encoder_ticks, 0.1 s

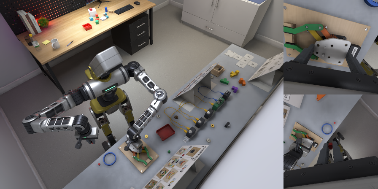R joints 128 59 -103 111 -65 102 83, 372 -259 348, 0 0 -100, -52 -85 0, 12. L joints 86 7 -106 84 87 -73 -1, 422 -26 64, 0 0 -100, -98 -18 0, 87. Torso joints 433. Base. Camera 918 -231 1303, -54 31 -78, 55 83 -5
3510,2723,877,3309,1312,3210,2996,12,3023,2129,840,3007,3042,1219,2034,87,433,0,0,2048

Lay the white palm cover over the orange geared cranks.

3510,2723,877,3309,1312,3210,2996,0,3020,2130,838,3008,3038,1222,2035,77,433,0,0,2048
